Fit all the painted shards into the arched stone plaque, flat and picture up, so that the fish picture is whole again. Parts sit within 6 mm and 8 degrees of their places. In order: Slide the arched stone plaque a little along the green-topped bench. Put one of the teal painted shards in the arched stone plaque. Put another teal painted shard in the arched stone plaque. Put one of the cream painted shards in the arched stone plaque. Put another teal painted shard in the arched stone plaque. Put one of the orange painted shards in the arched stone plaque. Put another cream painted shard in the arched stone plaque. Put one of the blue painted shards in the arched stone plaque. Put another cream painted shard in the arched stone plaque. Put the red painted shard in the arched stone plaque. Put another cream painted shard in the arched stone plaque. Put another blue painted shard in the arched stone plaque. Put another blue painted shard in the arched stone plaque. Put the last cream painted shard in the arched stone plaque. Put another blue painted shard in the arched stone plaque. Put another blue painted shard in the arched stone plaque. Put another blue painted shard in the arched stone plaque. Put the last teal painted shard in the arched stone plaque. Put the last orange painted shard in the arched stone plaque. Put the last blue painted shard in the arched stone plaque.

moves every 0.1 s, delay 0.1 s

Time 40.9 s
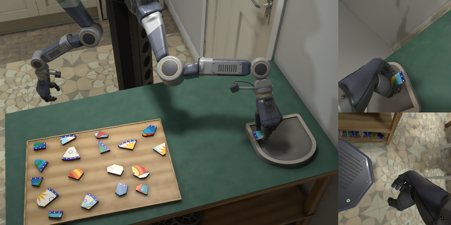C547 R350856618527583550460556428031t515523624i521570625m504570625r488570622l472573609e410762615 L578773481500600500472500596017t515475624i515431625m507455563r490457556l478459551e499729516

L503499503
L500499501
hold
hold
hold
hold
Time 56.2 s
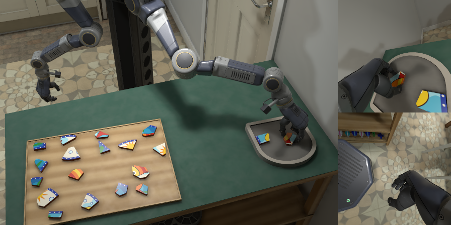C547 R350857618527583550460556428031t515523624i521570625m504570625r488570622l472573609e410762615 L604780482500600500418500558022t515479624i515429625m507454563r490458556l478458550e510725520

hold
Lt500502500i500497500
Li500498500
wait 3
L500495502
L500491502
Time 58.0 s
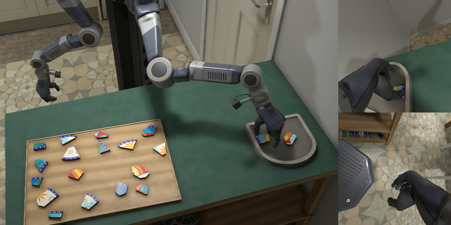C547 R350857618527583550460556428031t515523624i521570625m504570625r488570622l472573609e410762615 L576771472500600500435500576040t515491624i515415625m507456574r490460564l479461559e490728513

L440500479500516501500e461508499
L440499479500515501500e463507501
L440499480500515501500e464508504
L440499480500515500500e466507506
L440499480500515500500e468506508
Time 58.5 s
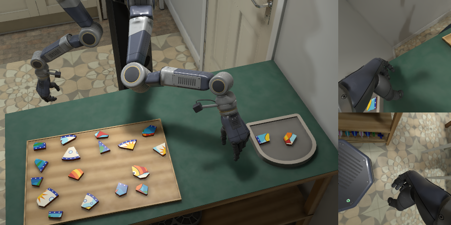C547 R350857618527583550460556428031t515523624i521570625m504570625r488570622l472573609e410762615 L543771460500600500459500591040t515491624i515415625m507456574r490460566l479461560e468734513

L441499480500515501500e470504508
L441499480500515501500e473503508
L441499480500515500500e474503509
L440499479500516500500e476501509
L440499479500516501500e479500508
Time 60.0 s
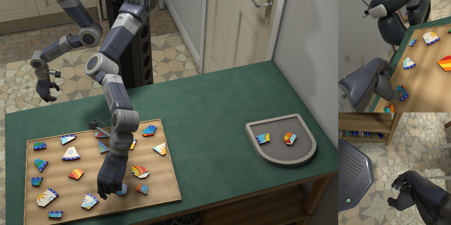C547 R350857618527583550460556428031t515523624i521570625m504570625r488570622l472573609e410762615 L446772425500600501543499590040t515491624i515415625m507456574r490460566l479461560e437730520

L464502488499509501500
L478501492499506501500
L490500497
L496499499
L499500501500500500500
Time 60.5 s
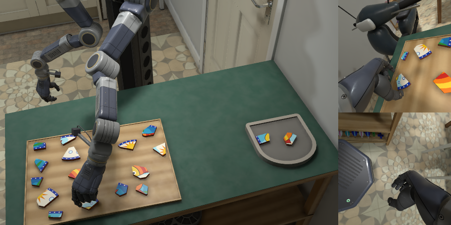C547 R350857618527583550460556428031t515523624i521570625m504570625r488570622l472573609e410762615 L431773420500600500554500584040t515491624i515415625m507456574r490460566l479461560e439725516

hold
hold
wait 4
L501499501
L502499501
hold
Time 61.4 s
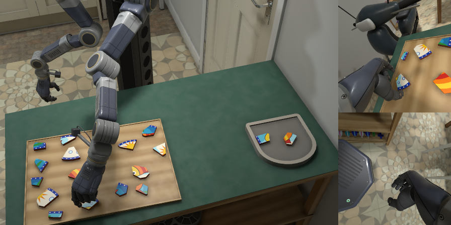C547 R350857618527583550460556428031t515523624i521570625m504570625r488570622l472573609e410762615 L431773420500600501554500584040t515491624i515415625m507456574r490460566l479461560e439725516

hold
hold
L500502501
L501506501499500500500
L501508501
L500509501
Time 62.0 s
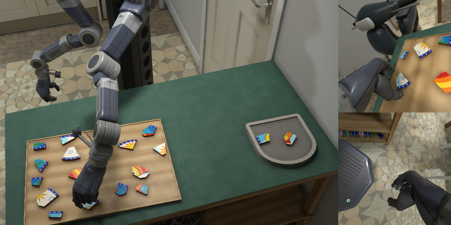C547 R350857618527583550460556428031t515523624i521570625m504570625r488570622l472573609e410762615 L432775419500600500554500584040t515491624i515415625m507456574r490460566l479461560e439725516

L500512501
L500514501
L500510501
L500505502t500497500i500504500
L500502501t500489500i500512500
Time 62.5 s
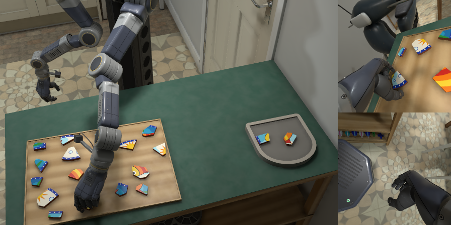C547 R350857618527583550460556428031t515523624i521570625m504570625r488570622l472573609e410762615 L432781419500600500554500584040t515491624i515415625m507456574r490460566l479461560e441727516

L500501501t500489500
Lt500498500i500503500l500500499
Lt501494499i501505499m500500498r500500498l500499498
Lt501490498i501510498m500500497r500500497l501500497
Lm500500497l501499497
Lt501488498i501511498m500500497r500500497
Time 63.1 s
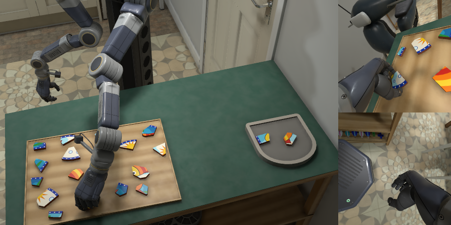C547 R350857618527583550460556428031t515523624i521570625m504570625r488570622l472573609e410762615 L432782419500600500554500584028t515483624i515425625m507456571r490460564l479461557e441728516

Lm500500497r500500497l500500498
L500498501m500500497r500500497l500500498
L500494501m500500497r500500497l500500498
L500489501
L500484501m500500497r500499497l500499498e495492499
L501482502
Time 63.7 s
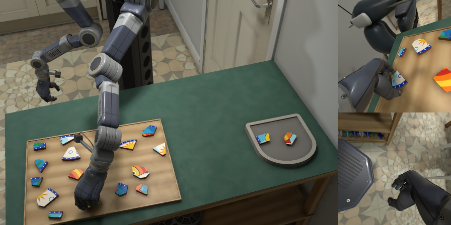C547 R350857618527583550460556428031t515523624i521570625m504570625r488570622l472573609e410762615 L432780419500600500554500584027t515483624i515425625m507456566r490460559l479460554e441727516

L507482504500497500500
L516484507500492499500t500489499m500499498r499499499l500499498
L530488512500485500500
L544493517500478500500
L554497520501473500500r500499499
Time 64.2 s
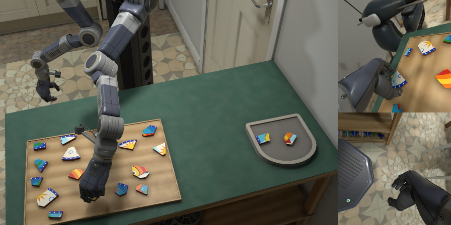C547 R350857618527583550460556428031t515523624i521570625m504570625r488570622l472573609e410762615 L439772422500600499544501590028t515483624i515425625m507455563r490458557l478458551e436728519

L559499522501470500500e495514513
L562500523500469500500e497511510
L562500523500469499500
L562499522501469499500
L562499522501469500500
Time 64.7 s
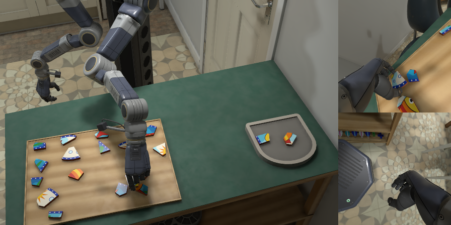C547 R350857618527583550460556428031t515523624i521570625m504570625r488570622l472573609e410762615 L470771433500600499490501600028t515483624i515425625m507455563r490457556l478458551e434736526

L562500523500469500500
L562500523500469499500e509500494
L562499523501469499500e511496490
L561498522501469500500e516495487
L561499522500469500500e520495486
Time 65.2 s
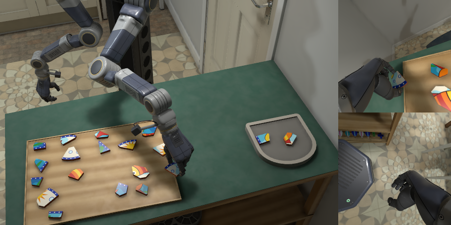C547 R350857618527583550460556428031t515523624i521570625m504570625r488570622l472573609e410762615 L504771445500600500436500577028t515483624i515425625m507455563r490457556l478458551e439737524

L561499522500469499500e523494485
L561499523500469499500
L561499523500469500500
L561499523500469500500
L561499522500469499500
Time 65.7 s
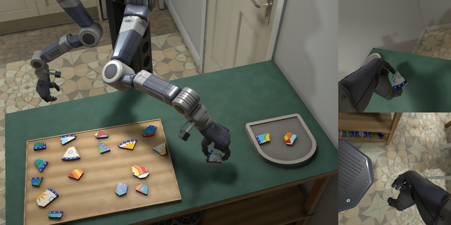C547 R350857618527583550460556428031t515523624i521570625m504570625r488570622l472573609e410762615 L538771457499600500404499529028t515483624i515425625m507455563r490457556l478458551e454733515

L561500522500469499500
L560501522500469500500
L557501521500471500500
L551501520500474499500
L538502515499480499500t502488498
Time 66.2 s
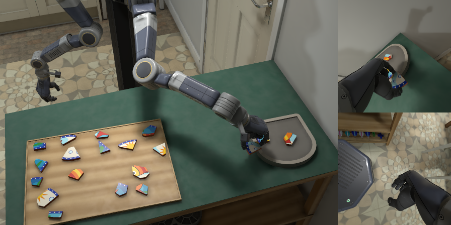C547 R350856618527583550460556428031t515523624i521570625m504570625r488570622l472573609e410762615 L571772468499600501404500472028t515483624i515425625m507455563r490457556l478458551e482725509

L523502510499487500500
L510500505500494500500
L503499502
hold
hold
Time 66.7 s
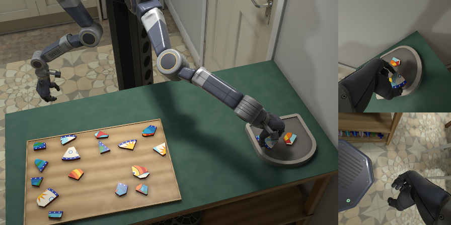C547 R350857618527583550460556428031t515523624i521570625m504570625r488570622l472573609e410762615 L583773473500600501412500452028t516483624i515425625m507455563r490457556l478458551e499719512

L500499501499500500500
hold
L499499502
hold
hold
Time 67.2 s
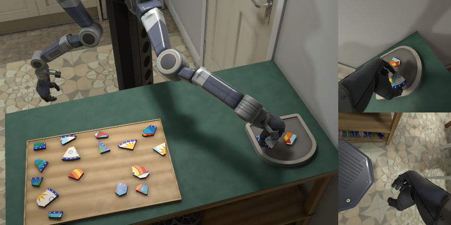C547 R350856618527583550460556428031t515523624i521570625m504570625r488570622l472573609e410762615 L583773473500600500412500452028t516483624i515425625m507455563r490457556l478458551e499719512

hold
hold
Lt500489499
hold
L499498502
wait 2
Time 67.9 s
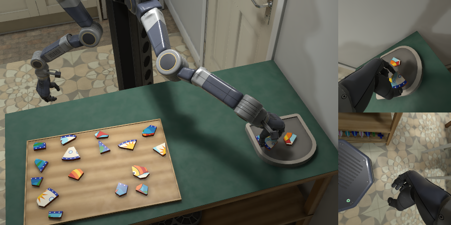C547 R350857618527583550460556428031t515523624i521570625m504570625r488570622l472573609e410762615 L583773473500600500412500452028t515483625i515425625m507455563r490457556l478458551e498719512

L499499501
hold
L499499501
L499501501
L498502502
L498503502500499500500
L498504501
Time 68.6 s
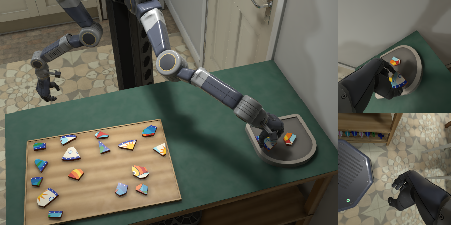C547 R350857618527583550460556428031t515523624i521570625m504570625r488570622l472573609e410762615 L582774473500600500412500452028t515483625i515425625m507455563r490457556l478458551e498720512

L499504501
L500505502
L500506502
L499505502
L499502501
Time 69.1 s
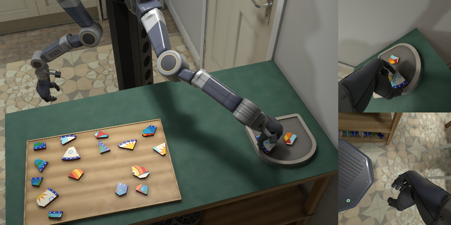C547 R350857618527583550460556428031t515523624i521570625m504570625r488570622l472573609e410762615 L582778473500600500413500451028t515483625i515425625m507455563r490457556l478458551e499721512

L500501501t500494499i500506499
L500499501t500499500i500501500
Lt500501500i500498500
Lt500503500i500497500
Lt500504500i500496500
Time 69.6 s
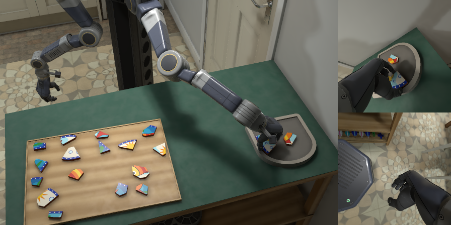C547 R350857618527583550460556428031t515523624i521570625m504570625r488570622l472573609e410762615 L582778473500600500413500451030t515484625i515423625m507455563r490457556l478458551e499721513

Lt500505500i500496500m500501503r500501502l500501501
Lt500503500m500501507r500503503l501502505
Lm500502507r500502506l500501504
Lm500500506r500501504l501502504
Lm500500505l500501504
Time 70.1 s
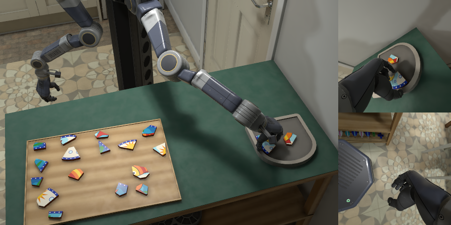C547 R350857618527583550460556428031t515523624i521570625m504570625r488570622l472573609e410762615 L582778473500600500413500451036t515489625i515419625m507457570r490460561l478460555e499721513

Lr500500502l501501504
Lr500500502
Lr500500502
L500498502t500499500r500500502
L500495502r500500502
L499491501r500500502
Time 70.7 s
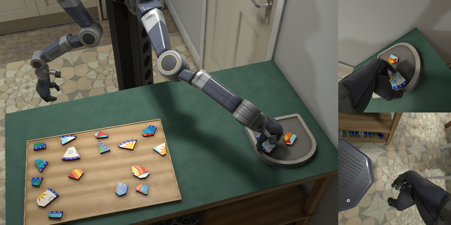C547 R350857618527583550460556428031t515523624i521570625m504570625r488570622l472573609e410762615 L582778473500600500413500451036t515489625i515418625m507457574r490460564l479461559e499721513

L499489501
L496488500t500499500e493495496
L491488498500501500500
L480490493500503500500
L468493487500505500500
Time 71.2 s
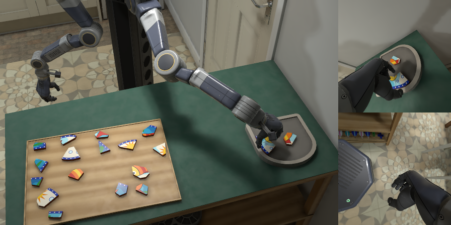C547 R350857618527583550460556428031t515523624i521570625m504570625r488570622l472573609e410762615 L580773472500600500412500452035t515488625i515418625m507457574r490460566l479461559e496719511

L457496482500506499500
L451497479500507499500
L448498477500508500500e461505497
L448499477500508500500e464502498
L448500478500507500500
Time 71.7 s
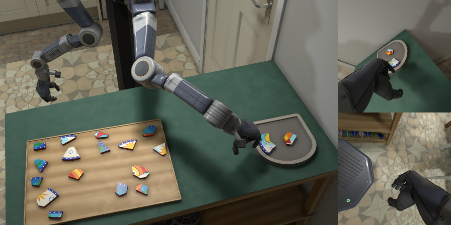C547 R350857618527583550460556428031t515523624i521570625m504570625r488570622l472573609e410762615 L557771461501600500407501463035t515488625i515418625m507457574r490460566l479461559e476724508

L447499477500507500500
L447498477500508501500
L447499477500508501500
L448500477500508500500
L448501477500508500500
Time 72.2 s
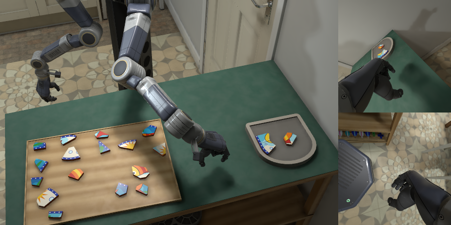C547 R350857618527583550460556428031t515523624i521570625m504570625r488570622l472573609e410762615 L529771448500600500403500476035t515488625i515418625m507457574r490460566l479461559e460725509

L449502478500507500500e484492500
L452502479500507500500e487490498
L461501483500506501500
L474501489499504501500
L486501495
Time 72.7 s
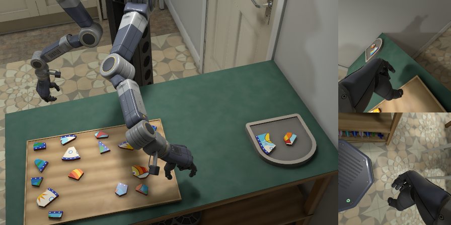C547 R350857618527583550460556428031t515523624i521570625m504570625r488570622l472573609e410762615 L503773436501600500401501490035t515488625i515418625m507457574r490460566l479461559e452722509

L494500498
L498499500500500500500
hold
hold
hold
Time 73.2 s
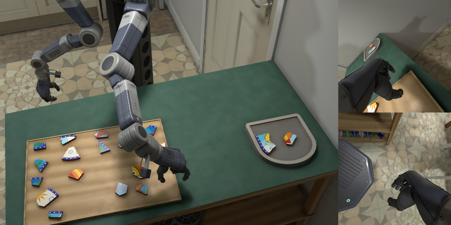C547 R350857618527583550460556428031t515523624i521570625m504570625r488570622l472573609e410762615 L499773434500600500400500491035t515488625i515418625m507457574r490460566l479461559e452721509

B502498500
B506493500
B513486500
B521479500
B528472499
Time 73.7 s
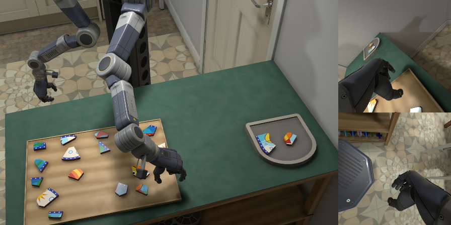C547 R345856617527583549460556428031t515523624i521570625m504570625r488570622l472573609e406762614 L494773433500600500400500491035t515488625i515418625m507457574r490460566l479461559e448721508

B534466499
B538460499
B542457499
B544454499
B546452499
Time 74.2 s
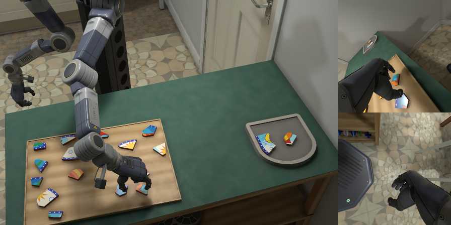C547 R317857609527583549460556428031t515523624i521570625m504570625r488570622l472573609e380762607 L465773425500600500400500492035t515488625i515418625m507457574r490460566l479461559e422721501

B547451499
B547452499
B545454499
B542457499
B538461500
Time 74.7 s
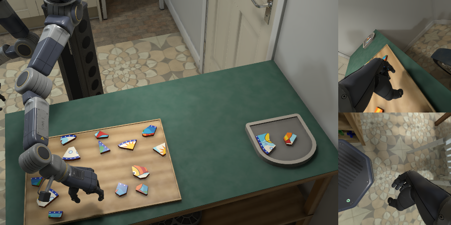C547 R282857600528582549460557428031t515523624i521570625m504570625r488570622l472573609e345762598 L429773415501600500400501492035t515488625i515418625m507457574r490460566l479461559e386721492

B533466500
B527472499
B521478499
B515485500
B508493500
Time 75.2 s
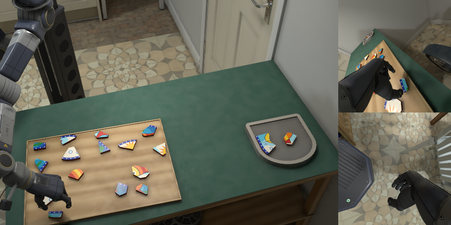C547 R260857595528582549460557428031t515523624i521570625m504570625r488570622l472573609e322762592 L407773410501600500400501492035t515488625i515418625m507457574r490460566l479461559e362721485

hold
hold
hold
hold
hold
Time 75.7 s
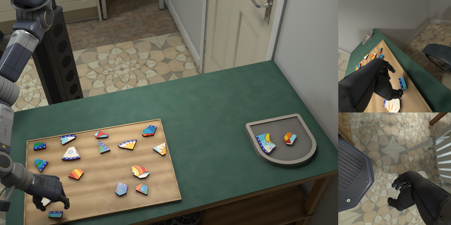C547 R260856594527583549459556428031t515523624i521570625m504570625r488570622l472573609e319762591 L407773409500600500400500492035t515488625i515418625m507457574r490460566l479461559e360721485

hold
hold
hold
hold
hold
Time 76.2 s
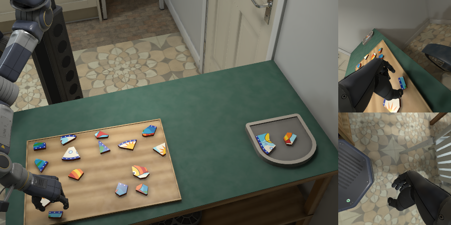C547 R259857594527583549459556428031t515523624i521570625m504570625r488570622l472573609e319762591 L406773409500600500400500492035t515488625i515418625m507457574r490460566l479461559e360721484

hold
L499501501
L498503500
L498504500
L498504500
L499505500
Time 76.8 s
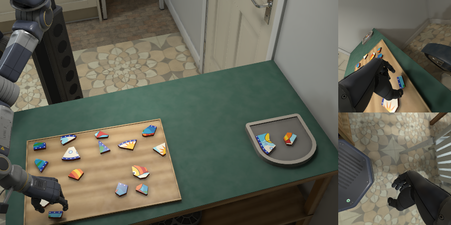C547 R259857594527583549460556428031t515523624i521570625m504570625r488570622l472573609e319762591 L406775409500600500400500492035t515488625i515418625m507457574r490460566l479461559e361721484

L500507501
L500510501
L500512501
L500510501
L500506502t500496500i500504501
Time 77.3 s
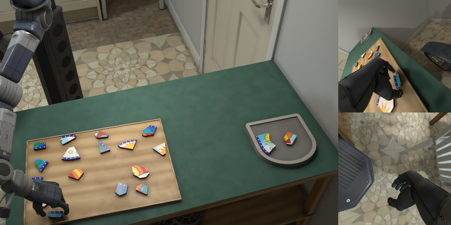C547 R259857594527583549459556428031t515523624i521570625m504570625r488570622l472573609e319762591 L406780408501600500400500492035t515488625i515418625m507457574r490460566l479461559e363722484

L500503502t500489500i500512501
L500501502t500489500i500512500
L499501502t500496499i500505499
Lt500492498i501508498m500500498r500499498l500499498
Lt501489498i502512498m500500497r500500497l501500497
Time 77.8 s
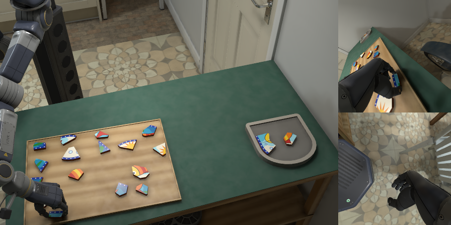C547 R259857594527583549460556428031t515523624i521570625m504570625r488570622l472573609e319762591 L406782408501600500400501492024t515480624i515426625m507457574r490460566l479461559e364723484

Lm500500497r500500497l501500497
Lm500500497r500500497l501500497
Lt500489498i501512498m500500497r500500497
L499500501m500500497r500500497l500500498
L499496501m500500497r500500497l500500498
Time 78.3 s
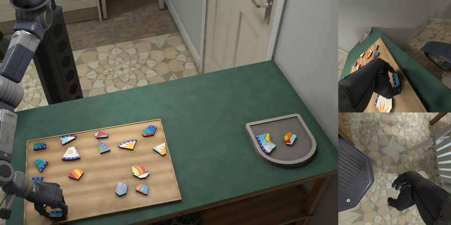C547 R259857594527583549460556428031t515523624i521570625m504570625r488570622l472573609e319762591 L406782408501600500400501492022t515479624i515427626m507457569r490460561l479461555e364723484

L499490502
L500484502t501489498m500500497r500499497l500499498
L501482502
L506482504500502500500t501493499i501509499m500499498
L513484509500506500500t501496499i501506499r499498500l500499500
